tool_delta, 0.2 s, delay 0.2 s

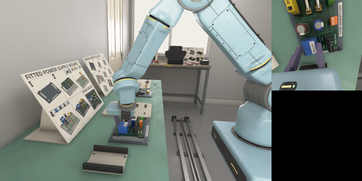R -25 324 610, 3 94 33, 99 1 -12, 40. Camera 383, 1 29 96, 100 -2 0

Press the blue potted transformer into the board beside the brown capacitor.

R505526468500524500500
